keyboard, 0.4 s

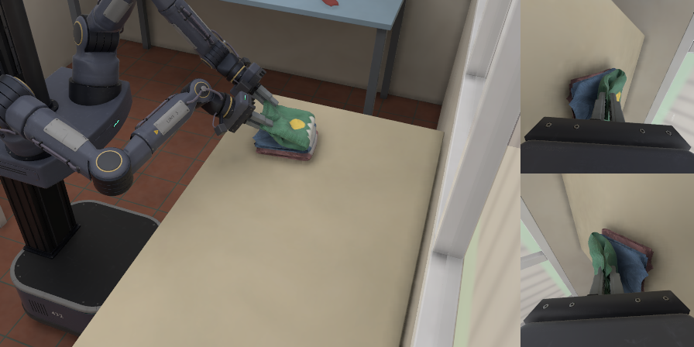R 33 908 1256, 85 52 11, -53 84 12, 8. L 50 909 1363, 77 54 -35, 53 -84 -12, 8. Base. Camera 996, 1 65 76, 100 -2 0

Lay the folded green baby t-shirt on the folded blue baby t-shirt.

R> a4 f17 w1 l1 x3 L> a5 f16 w1 l1 x2
